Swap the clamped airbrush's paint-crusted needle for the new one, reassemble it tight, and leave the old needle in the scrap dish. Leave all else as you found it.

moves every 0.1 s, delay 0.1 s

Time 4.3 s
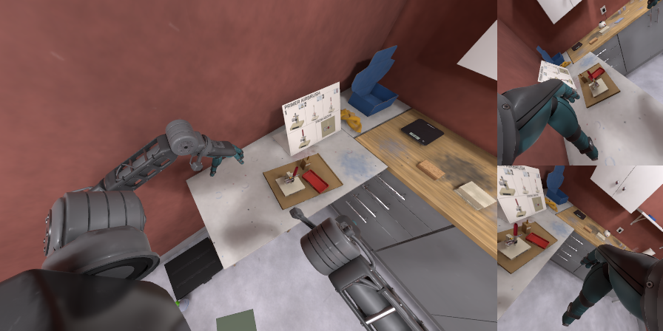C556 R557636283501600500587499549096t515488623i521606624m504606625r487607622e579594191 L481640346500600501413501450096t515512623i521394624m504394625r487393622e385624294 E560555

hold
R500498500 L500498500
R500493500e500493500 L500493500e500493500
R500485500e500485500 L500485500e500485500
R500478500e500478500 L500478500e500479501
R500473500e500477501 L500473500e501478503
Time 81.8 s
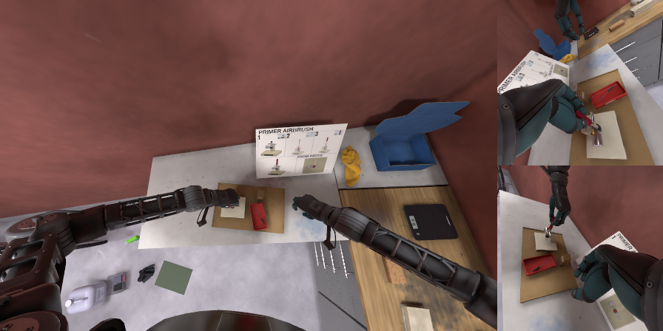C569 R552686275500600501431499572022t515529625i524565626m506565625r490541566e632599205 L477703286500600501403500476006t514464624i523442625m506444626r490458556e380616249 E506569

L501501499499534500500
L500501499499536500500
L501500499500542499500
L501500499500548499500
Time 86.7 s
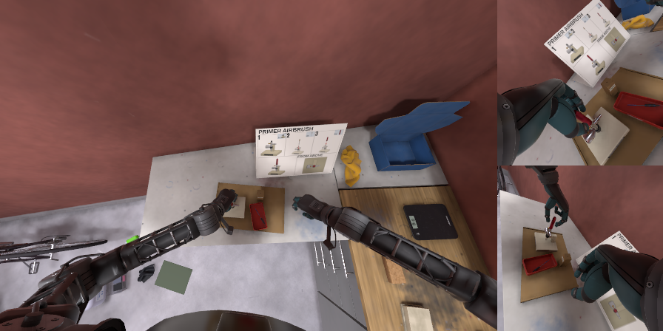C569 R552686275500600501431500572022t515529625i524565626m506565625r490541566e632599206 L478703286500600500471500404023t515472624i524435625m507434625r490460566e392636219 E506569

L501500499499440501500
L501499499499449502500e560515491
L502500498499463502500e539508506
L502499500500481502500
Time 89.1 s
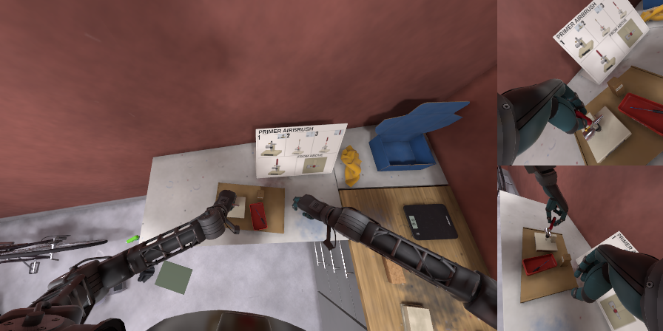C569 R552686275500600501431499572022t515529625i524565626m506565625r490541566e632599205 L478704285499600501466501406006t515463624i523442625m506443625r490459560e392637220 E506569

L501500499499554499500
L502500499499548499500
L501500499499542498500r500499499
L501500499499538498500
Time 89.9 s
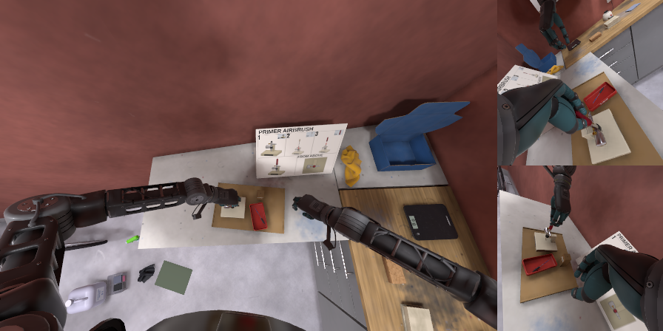C569 R552686275500600501431500572022t515529625i524565626m506565625r490541566e632599205 L477703287500600502400500499006t514464624i523443625m506443625r490458557e382610259 E506569

L501501499499540499500
L501500500499545499500
L501500500499551499500
L502501500500555500500e542505525
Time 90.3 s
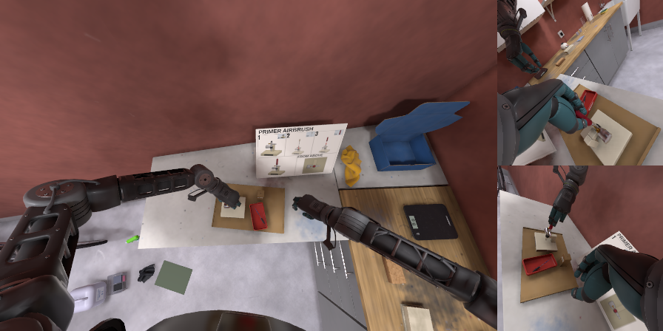C569 R552686275500600501431500572022t515529625i524565626m506565625r490541566e632599205 L477703287501600501415500553006t514464624i523443625m506443625r490458557e389609267 E506569

L502501500500558500500
L502501500500558500500
L502501499500558500500e550498521
L502501499500558500500
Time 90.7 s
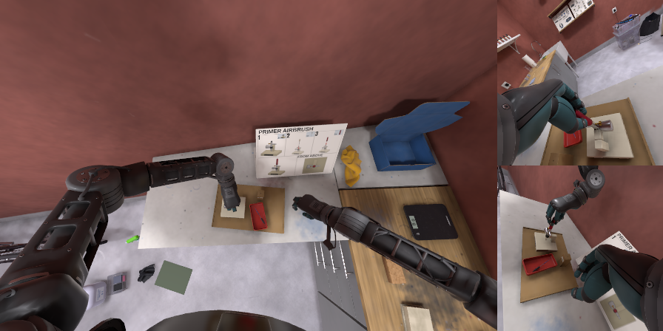C569 R552686275500600501431500572022t515529625i524565626m506565625r490541566e632599205 L478703287501600500479500598006t515464624i523442625m506443625r490458557e407610277 E506569

L502501499500559501500
L502501499500559501500e542494511
L501501499500559500500
L501501499500558500500
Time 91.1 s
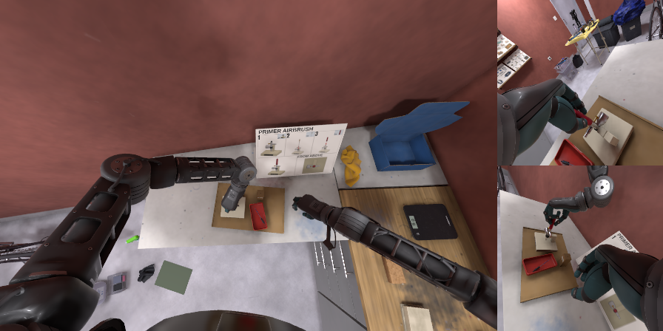C569 R552686275500600501431500572022t515529625i524565626m506565625r490541566e632599206 L478703287501600499557501582006t515463624i523442625m506443625r490458557e425608283 E506569

L501501499501554500500e524490506
L501501499501547500500
L500501499501532500500
hold
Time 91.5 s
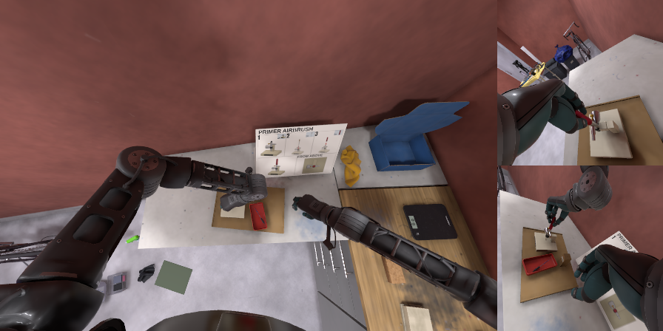C569 R552686275500600501431500572022t515529625i524565626m506565625r490541566e632599206 L479704287500600499597500525006t515463624i523442625m506443625r490458557e434604286 E506569

L500501500500503500500t500489496r500499499
hold
hold
L500501499500501500500t501490496i499505498
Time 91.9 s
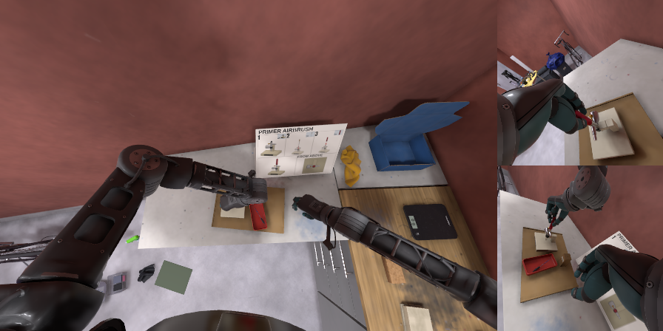C569 R552686275500600501431500572022t515529625i524565626m506565625r490541566e632599206 L479704287500600499598501518006t514463624i523442625m506443625r490457556e435603286 E506569

Lt501496498i500502499m500502499
L501501500500493500500t500501500i500499500m500499500
L501501500500480501500t500502500i500497500m500497500
L500501500500462501500t500504500i500495500m500495500e490509496
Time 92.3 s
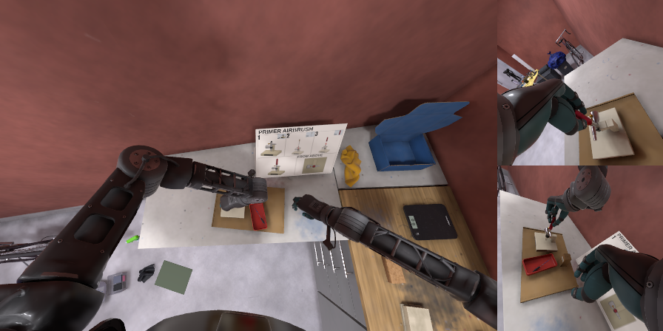C569 R552686275500600501431500572022t515529625i524565626m506565625r490541566e632599206 L479704287500600499597501524008t514465624i524441625m506442625r490457556e435603286 E506569

L500500500500447500500t501507500i500493500m500493500r500502503
L500500501500440500500i500493500m500495500r500501505
L499500501500438501500t501503501i500498501r500501505e467510490
L499500500500438501500r500501506
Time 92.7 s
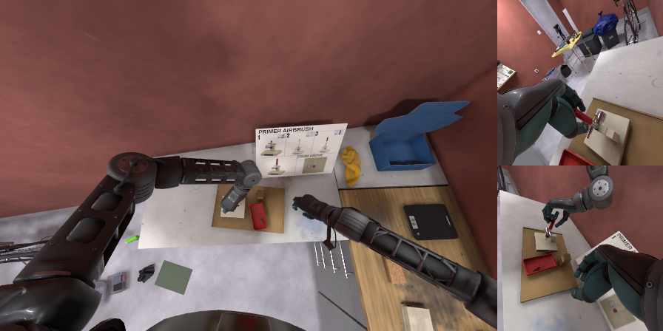C569 R552686275500600501431500572022t515529625i524565626m506565625r490541566e632599205 L479704287500600499556501583022t515471624i524433625m506435625r490458559e428607284 E506569

L499499500500438500500r500501505e455505487
L498500499499438500500r500501504
L499500499499438500500e447502479
L499500499500438500500
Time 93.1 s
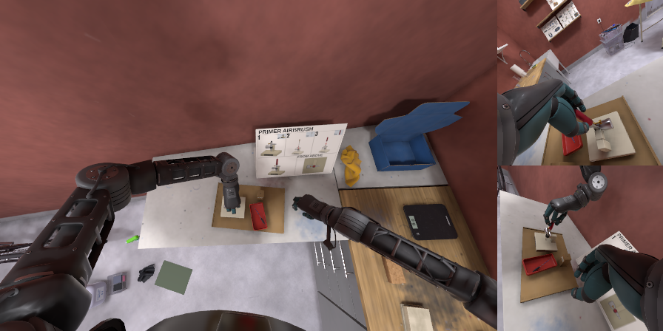C569 R552686275500600501431500572022t515529625i524565626m506565625r490541566e632599205 L478704287500600499473501596022t515471625i524435626m506435625r490459565e411610278 E506569

L499499499500439500500
L499499498500445500500e457494475
L500499498500451500500
L501500498501456500500
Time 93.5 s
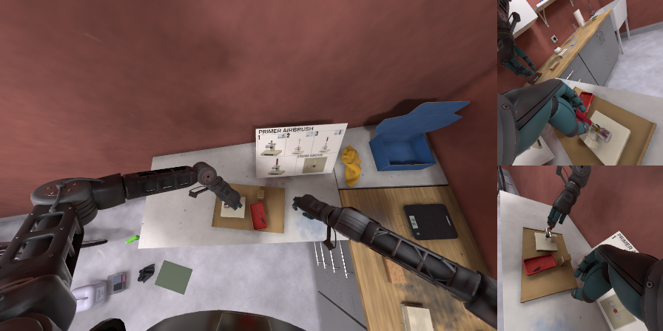C569 R552686275500600501431500572022t515529625i524565626m506565625r490541566e632599206 L477704287500600500411500546022t515471625i524435626m506435625r490460566e392610268 E506569

L500500498501462499500
L501500498500466499500e483503481
L501499498500468499500
L502499498500468500500
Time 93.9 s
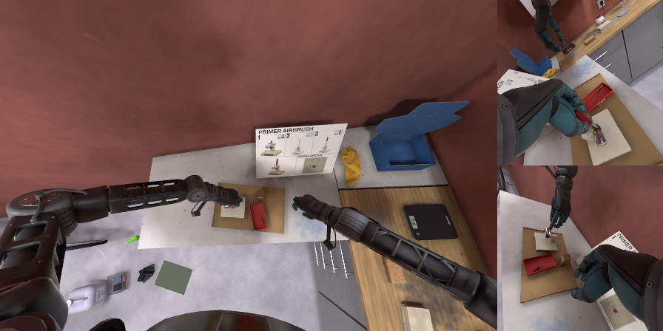C569 R552686275500600501431500572022t515529625i524565626m506565625r490541566e632599205 L477704286500600500400500495022t515471625i524435626m506435625r490460566e383608262 E506569

L501499499500466500500
L501500500500464500500
L500500500500462500500
L501500501500455501500
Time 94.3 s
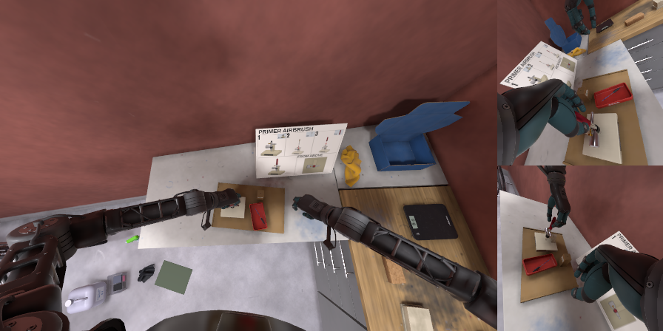C569 R552686275500600501431500572022t515529625i524565626m506565625r490541566e632599206 L478704286501600500414500450022t515471625i524435626m506435625r490460566e379617247 E506569

L500500501500446501500
L500500500501439501500
L500500500501437501500e549541451
L501499500500437501500
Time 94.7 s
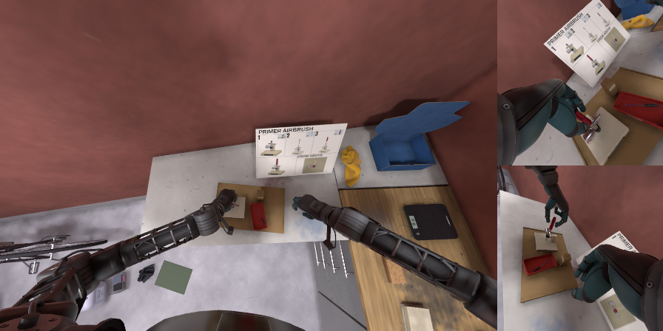C569 R552686275500600501431500572022t515529625i524565626m506565625r490541566e632599206 L478704286500600500471500404022t515471625i524435626m506435625r490460566e388633226 E506569

L501499501500438502500
L501500499499444502500e566524480
L501501498499454502500
L500500500500472501500
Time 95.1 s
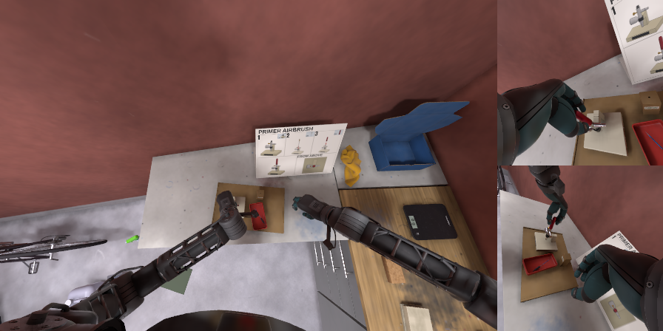C569 R552686275500600501431500572022t515529625i524565626m506565625r490541566e632599206 L478704285500600501550500413022t515471625i524435626m506435625r490460566e412646212 E506569

L502500499499488501500
hold
hold
hold
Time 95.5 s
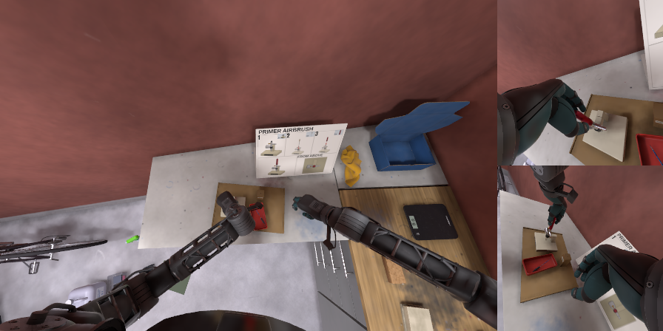C569 R552686275500600501431500572022t515529625i524565626m506565625r490541566e632599205 L478704285499600500564501423022t515471625i524435626m506435625r490460566e421648211 E506569

hold
L500500500500494500500t500494500i500506500m501504501
L500500500500487500500
L501500500500486500500t500494499i500507499m500505500
L501500500500490500500t500494500i500507500m500506500
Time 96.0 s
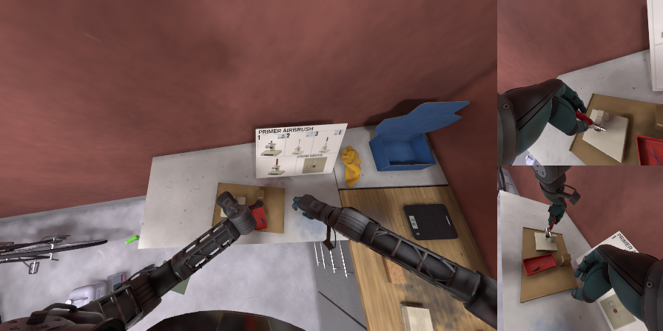C569 R552686275500600501431500572022t515529625i524565626m506565625r490541566e632599205 L478704285499600500570501429014t515467625i524439626m507437626r490460566e424648211 E506569

Li500503500m500506500
L500500500500502500500t500499500m500501500
L500500500500513500500t501492497i499505498m499503498r500500499
L500501499500525500500t501486494i498508496m499506496r500500497
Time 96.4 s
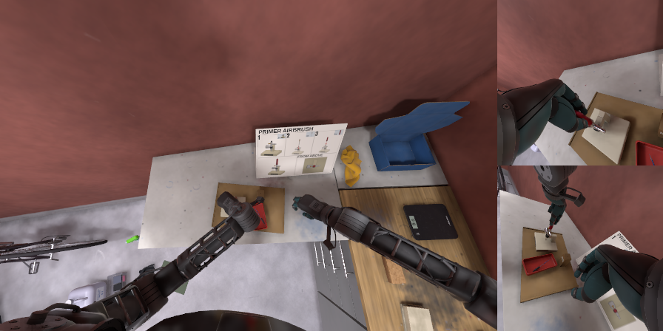C569 R552686275500600501431500572022t515529625i524565626m506565625r490541566e632599205 L478703285499600500576501435008t515465625i524442626m507441626r490460566e427648210 E506569

L499501500501540500500t501486495i498508497e450491508
L499500500501552499500t502486495i498508497m500506497r500500497
L499499500501559499500t502485494i498509497m500507497r500500497e429475523
L499499500500561499500t502482493i498510496
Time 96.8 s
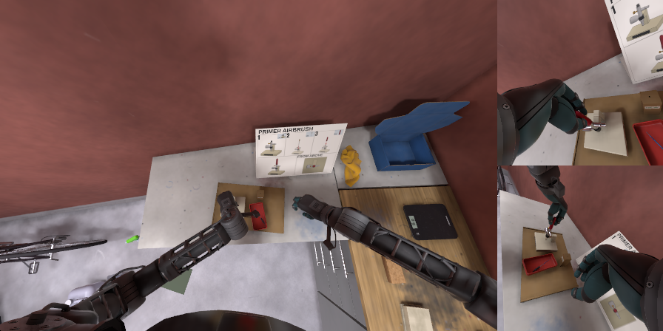C569 R552686275500600501431500572022t515529625i524565626m506565625r490541566e632599206 L478704285499600501534501406006t515463624i524443625m506443625r490460563e410645213 E506569

L500499500500561499500m500508497r500500497
L500500500500560499500e451461545
L501500500500557498500t503482493r500499497
L501500499500552498500
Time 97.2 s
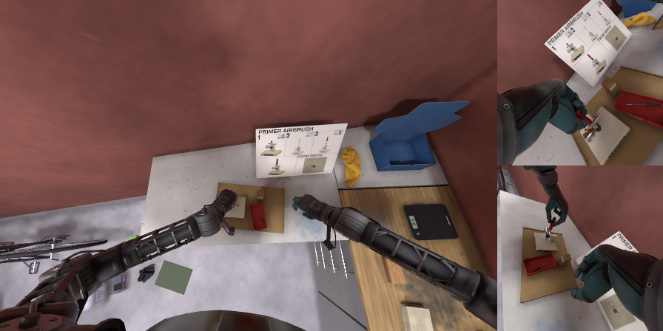C569 R552686275500600501431499572022t515529625i524565626m506565625r490541566e632599205 L478704286499600501452500412005t514463624i524444625m506442625r490460559e386632228 E506569

L501500499500546498500
L502500499499540499500m500508496r500499499
L502500499499535499500
L501500499499533499500
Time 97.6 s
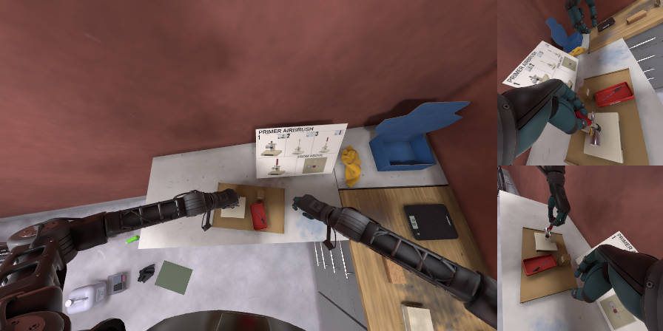C569 R552686275500600501431499572022t515529625i524565626m506565625r490541566e632599205 L477704286500600501408501460005t514463624i523444625m506442625r490458557e379617248 E506569

L501501499500532500500
L501501499500532500500t505483494i499508497r500499499
L501500499499532500500t504485495i499507498m499506497
L501500499499534500500t504483494m499507497
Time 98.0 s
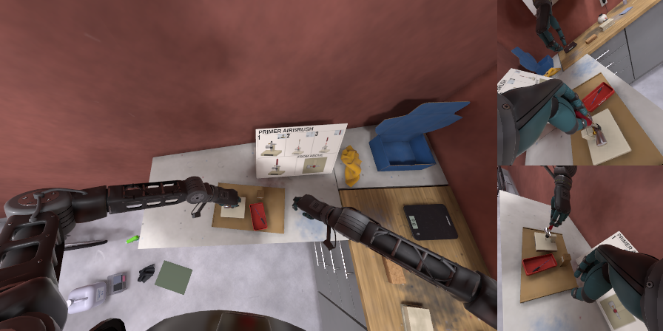C569 R552686275500600501431500572022t515529625i524565626m506565625r490541566e632599205 L477704287500600501400500504005t514463624i524444625m506442625r490457556e383607263 E506569

L501501499499542499500t504481493i497509497m499508497
L502501500500551499500
L502501500500558499500i498509496e543506525
L502501500500560499500i498510496m501506497
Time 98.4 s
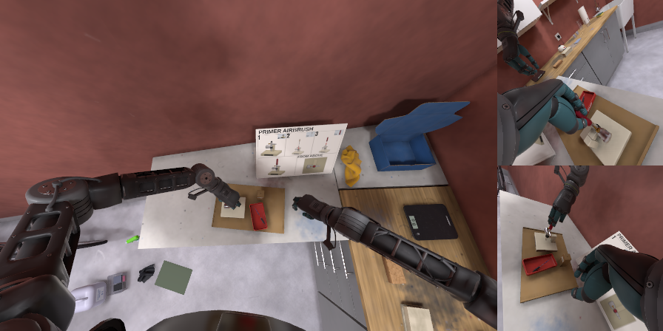C569 R552686275500600501431500572022t515529625i524565626m506565625r490541566e632599205 L477704287501600500418500557005t515463624i523444626m505443625r490457556e393608270 E506569

L502501500500561500500
L502501500500561500500e553499521
L502501500500561500500t499481493
L501501500501560500500e548494515
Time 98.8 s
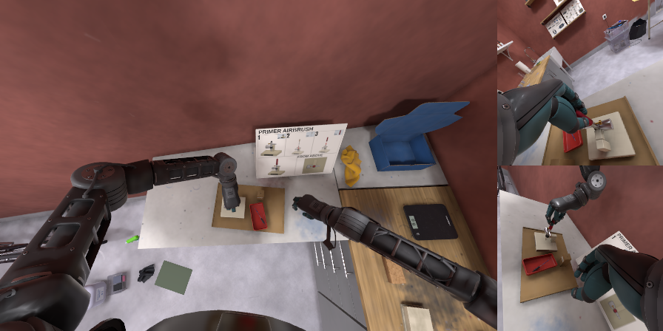C569 R552686275500600501431500572022t515529625i524565626m506565625r490541566e632599205 L478704287501600499488501599005t519463624i524443626m506445624r490457556e412609279 E506569

L501501499501555500500t494482493i497513495m500503498
L500501500501548501500
L499501500500539501500t492489496i498512496m500498501
L499500501500532500500t491489496
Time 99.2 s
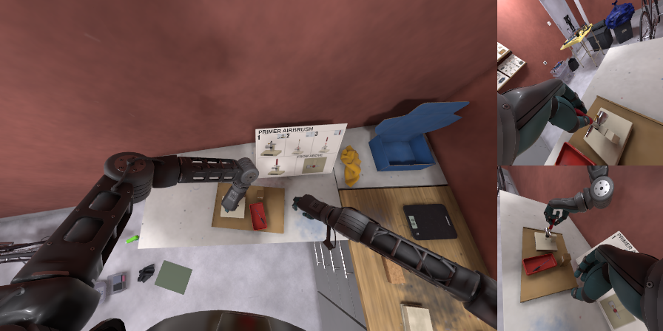C569 R552686275500600501431500572022t515529625i524565626m506565625r490541566e632599206 L479704287501600499561501579003t521462624i524441626m506447623r490457556e428607284 E506569

L499500501501525500500t491488495i498514495e511493504
L499500500501519500500t490486494i497515494m501497501
L499500500500511500500t490485493i496516494m501498501
Li496515494
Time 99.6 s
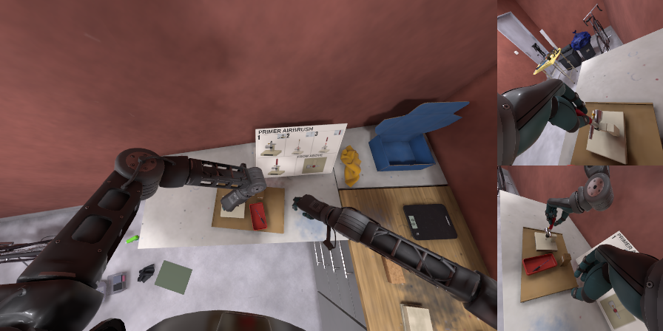C569 R552686275500600501431500572022t515529625i524565626m506565625r490541566e632599206 L479704287500600499586501551001t521460623i525441626m505448622r490457556e433605285 E506569

L498500500500501500500t489485494
Lm501497502
Lt494489495i497513495m501497501
L499500501500499500500t500495498i499505498m500499500
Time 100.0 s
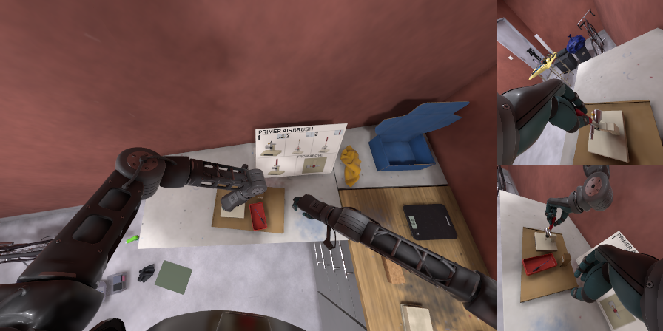C569 R552686275500600501431500572022t515529625i524565626m506565625r490541566e632599206 L479704287500600499588501548002t517461624i524441626m506448623r490457556e434605285 E506569

L499499501500497500500t507500500i500499500
L499498501t506502500i500497500m500497500
L498498501501498500500t504504500i499496500m500494501
L498497501t500516500i499486499m500481502r500502504
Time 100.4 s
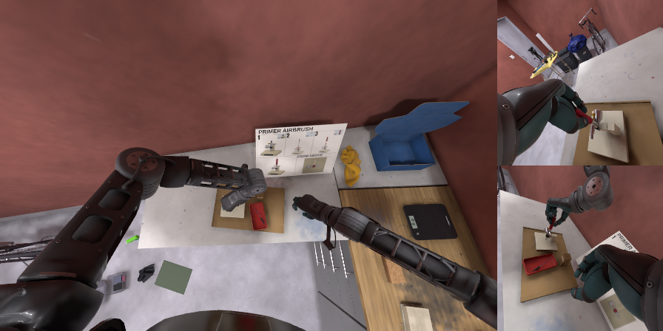C569 R552686275500600501431500572022t515529625i524565626m506565625r490541566e632599206 L479704287500600499587501549005t519463624i525438626m505448622r490457556e433605285 E506569

L499496501t497529500i499476498m500464501r500503506
L500492501500501500500t496523500i500481499m501468500r500502508
L501487500t496512500i500491499m501486500
L500479500500501500500i500499500m501500501r500500504
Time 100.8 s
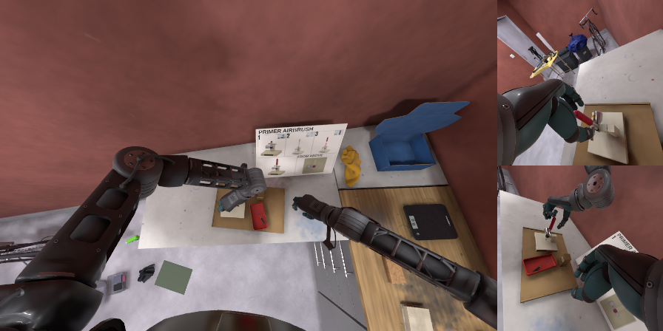C569 R552686275500600501431500572022t515529625i524565626m506565625r490541566e632599205 L479702287500600499587500549057t518488624i524417625m506415624r490460562e432604286 E506569

L498473500
L492471499500497500500
L484472498500492501500e476482505
L473475495500485501500m500501500e465483502
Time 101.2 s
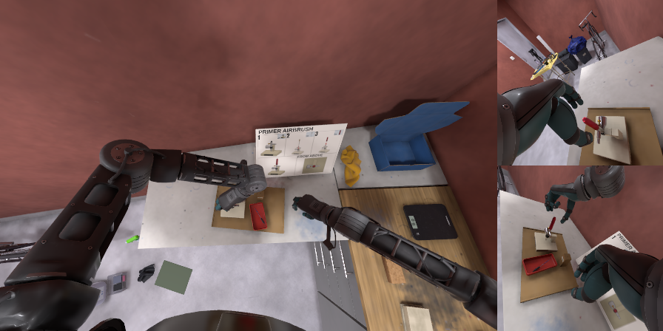C569 R552686275500600501431500572022t515529625i524565626m506565625r490541566e632599205 L478692287500600500587500549060t515490624i524416625m507415625r490460565e428598288 E506569

L464477494499481500500
L458479492499478500500
L456480492499477500500
L458481492500477501500
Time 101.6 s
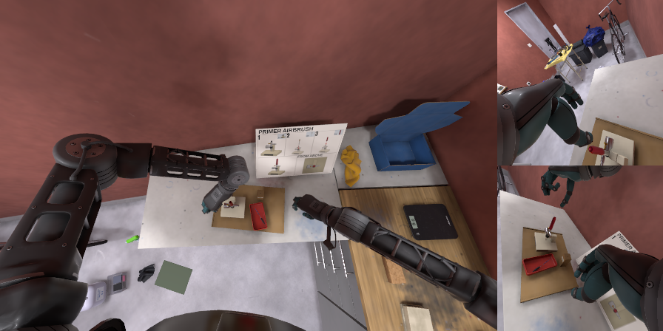C569 R552686275500600501431500572022t515529625i524565626m506565625r490541566e632599205 L464682284500600499572500569060t515490624i524416625m507416625r490460566e410592287 E506569

L461482493500479501500
L471486495499484501500e466487484
L481491496499489500500e478490489
L491496499
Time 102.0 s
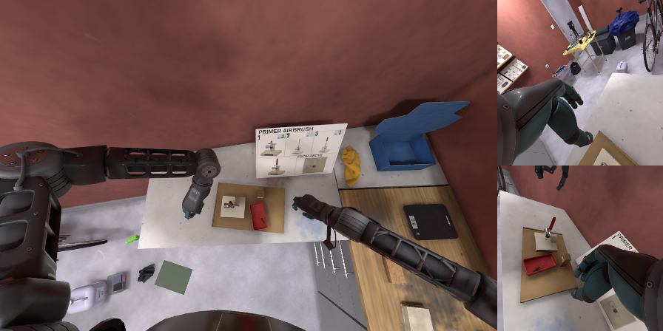C569 R552686275500600501431499572022t515529625i524565626m506565625r490541566e632599206 L449675281500600499549501587060t515490624i524416625m507416625r490460566e391587279 E506569

L496499499
hold
hold
hold
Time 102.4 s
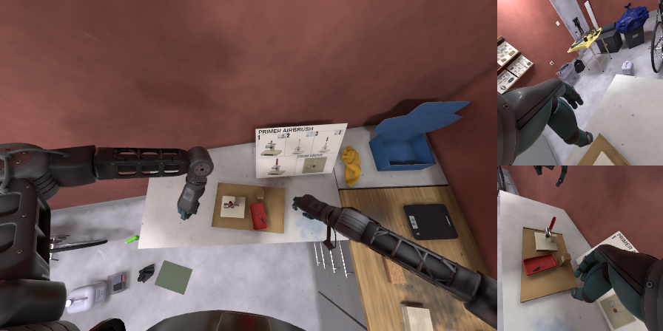C569 R552686275500600501431500572022t515529625i524565626m506565625r490541566e632599205 L446674281500600499546501589060t515490624i524416625m507416625r490460566e388585278 E506569

hold
hold
hold
hold
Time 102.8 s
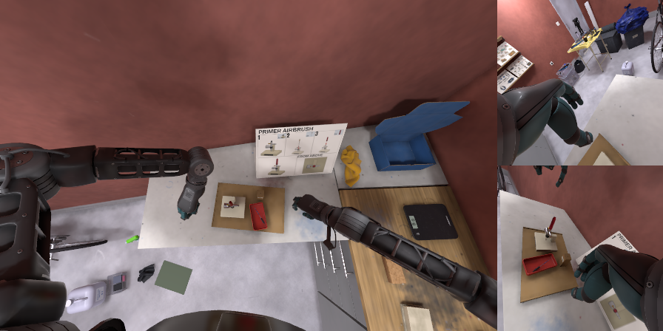C569 R552686275500600501431500572022t515529625i524565626m506565625r490541566e632599205 L446674281500600499546501589060t515490624i524416625m507416625r490460566e388585278 E506569

hold
hold
hold
hold
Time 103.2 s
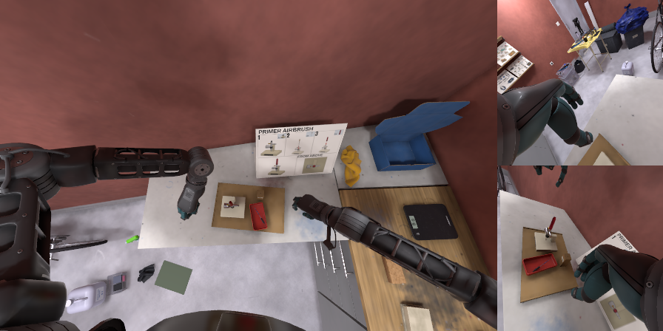C569 R552686275500600501431500572022t515529625i524565626m506565625r490541566e632599205 L446674281500600499546501589060t515490624i524416625m507416625r490460566e388585278 E506569

done
